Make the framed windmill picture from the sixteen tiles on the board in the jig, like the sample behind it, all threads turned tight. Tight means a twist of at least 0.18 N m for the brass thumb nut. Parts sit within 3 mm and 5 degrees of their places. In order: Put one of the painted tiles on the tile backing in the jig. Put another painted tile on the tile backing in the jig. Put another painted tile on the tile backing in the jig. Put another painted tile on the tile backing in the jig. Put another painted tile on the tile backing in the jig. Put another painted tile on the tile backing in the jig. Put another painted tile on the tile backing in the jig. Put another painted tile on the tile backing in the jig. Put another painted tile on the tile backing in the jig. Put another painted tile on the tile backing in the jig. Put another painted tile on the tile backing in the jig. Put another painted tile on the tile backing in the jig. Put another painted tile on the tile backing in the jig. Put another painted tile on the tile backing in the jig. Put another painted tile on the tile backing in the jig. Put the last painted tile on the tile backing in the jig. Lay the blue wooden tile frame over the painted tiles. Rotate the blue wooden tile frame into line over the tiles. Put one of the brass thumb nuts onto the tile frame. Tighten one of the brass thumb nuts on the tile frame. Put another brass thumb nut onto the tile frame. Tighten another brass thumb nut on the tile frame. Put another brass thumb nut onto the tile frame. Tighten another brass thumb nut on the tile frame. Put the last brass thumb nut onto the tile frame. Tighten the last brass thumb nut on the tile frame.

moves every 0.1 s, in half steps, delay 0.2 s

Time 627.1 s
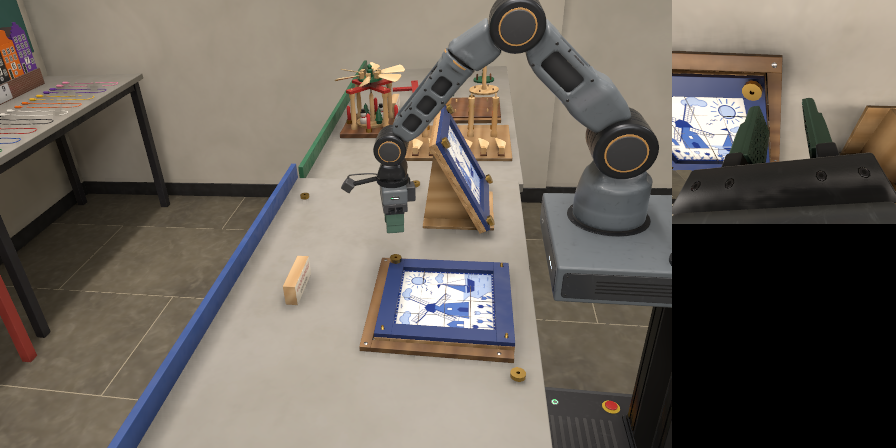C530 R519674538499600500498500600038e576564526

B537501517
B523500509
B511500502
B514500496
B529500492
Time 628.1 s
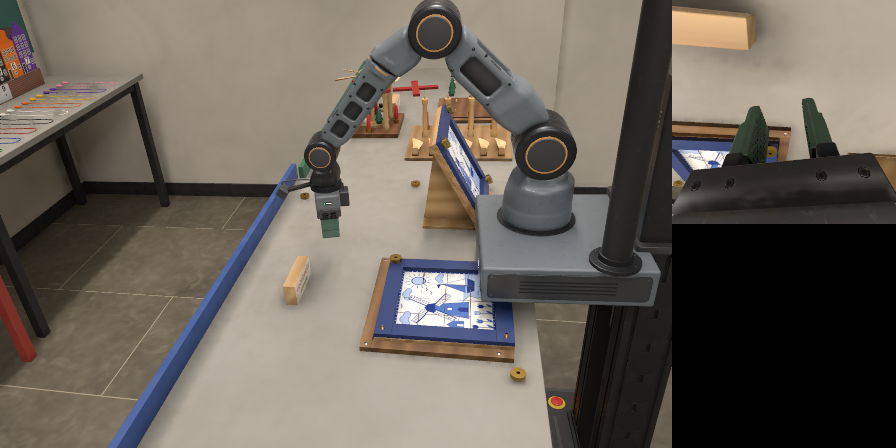C530 R481674540500600500494500600038e539564530

B537500494
B522500495
hold
hold
hold
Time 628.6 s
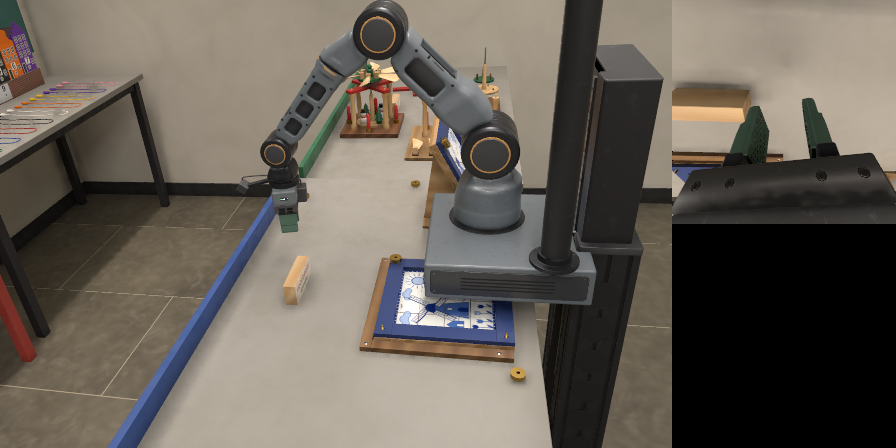C530 R459675548500600500498500600038e517564536

hold
hold
hold
R522500522500494500509
R545502549500490500500
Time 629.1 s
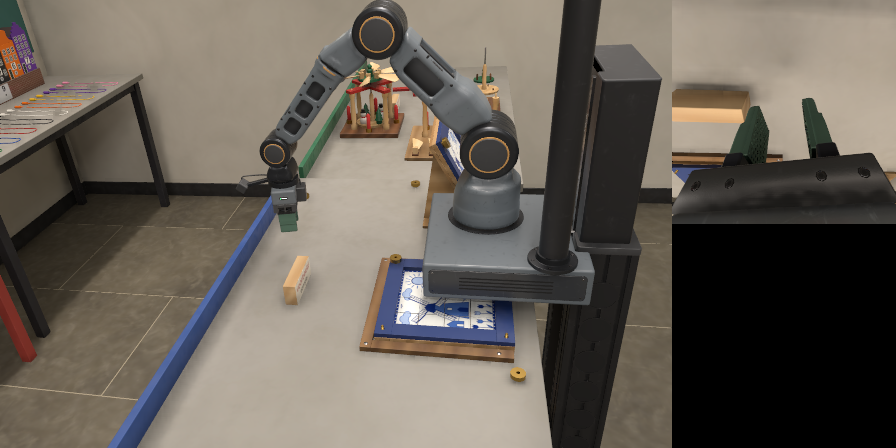C530 R459674548500600500498500600038e517564537

R567502577500488500500
R582502595500486500500
R592504602500482500500
R594504603500482500500
R594502605501482498500
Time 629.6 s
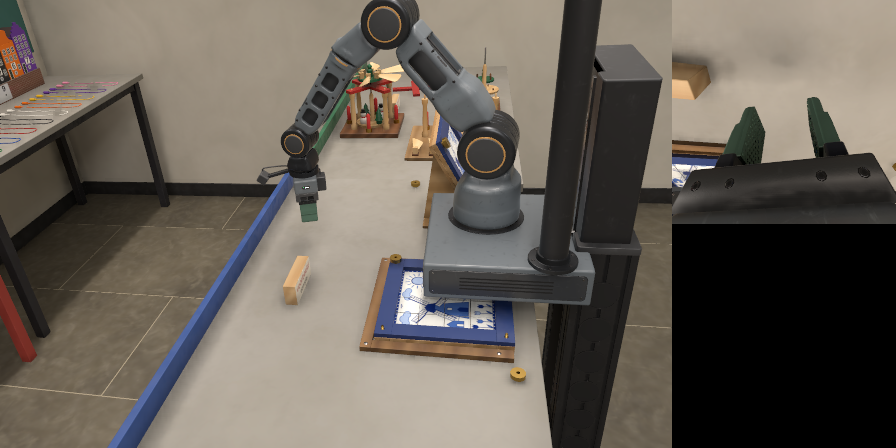C530 R472675563500600500489500599047e524561543

R594502605503480499500
R594504605503480499500
R594504605501480498500
R594504605501480498500
R596504606503480499500
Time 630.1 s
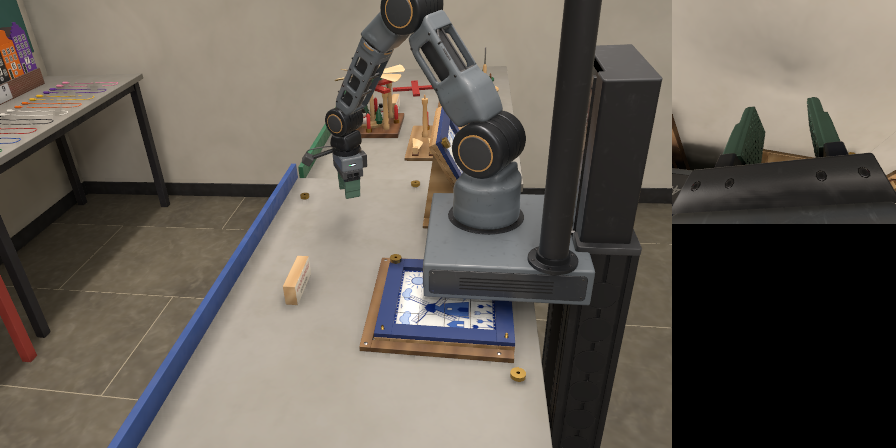C530 R497676591499600500472500596047e535558557

R596504606503480499500
R592508602501482498500
R584514595501484498500
R575520584501484498500
R555526563500486500500
